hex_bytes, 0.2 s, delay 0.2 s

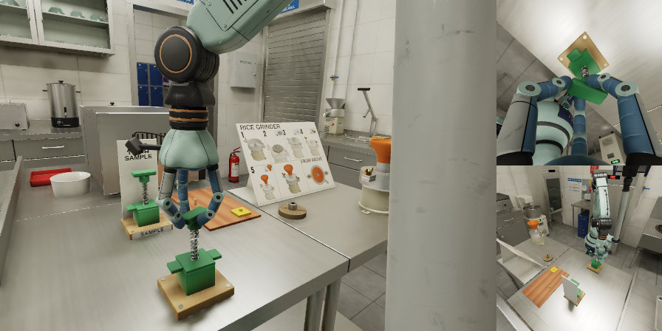R -91 199 422, 0 100 0, 56 1 83, 25, tips 0 -21 146, 19 10 146, -17 11 146. Base. Camera 356, 1 24 97, 100 -4 0

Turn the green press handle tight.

812807800801800A08ECC800800800800800800800800800800800800
